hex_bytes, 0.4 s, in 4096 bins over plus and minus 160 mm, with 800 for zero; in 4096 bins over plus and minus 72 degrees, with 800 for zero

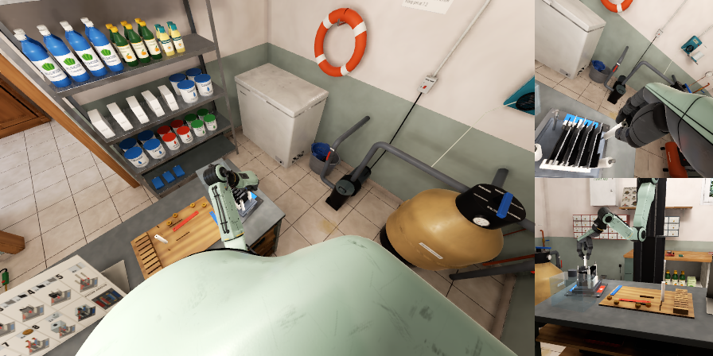R -98 758 469, 0 100 0, 83 0 56, 6, tips 20 45 149, 31 70 150, 9 69 150, -13 52 68. Base. Camera 940, 0 82 58, 100 0 0

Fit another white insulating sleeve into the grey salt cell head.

7FC808A097FB80183FFFF800800800800800800800800800800800800800800800
